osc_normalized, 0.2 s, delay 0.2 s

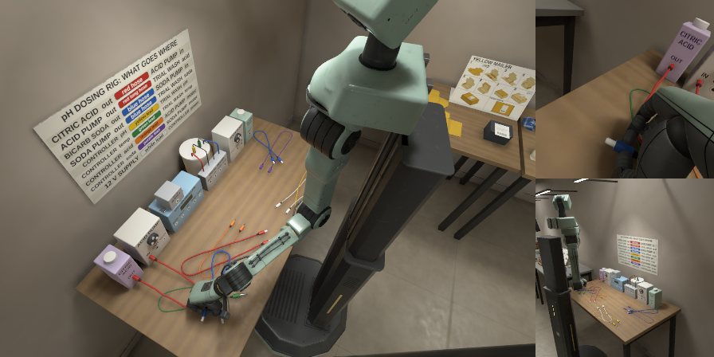R 349 343 881, -6 25 -97, 100 5 -5, 2, tips 22 40 128, 25 68 130, 8 54 75, -14 52 67. Base. Camera 97 542 1976, 15 -61 -78, -96 -27 3

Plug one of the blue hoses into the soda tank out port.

[0.017, -0.033, 0.170, 0.033, 0.021, 0.258, 1.00, 0.004, 0.014, -0.003, 0.003, -0.009, -0.009, 0.000, 0.000, 0.000, 0.000, 0.000, 0.000, 0.000, 0.000, 0.000]
